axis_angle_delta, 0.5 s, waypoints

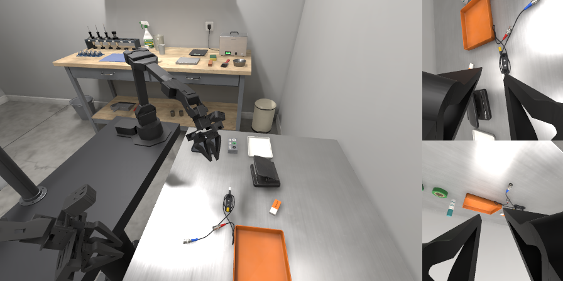R 329 -157 1023, 66 30 -69, -64 72 -29, 30. L 477 164 1032, 48 -44 -76, -74 27 -62, 30. Camera 576 -293 1478, -18 76 -63, 98 22 -1

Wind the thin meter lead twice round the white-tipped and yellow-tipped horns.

done
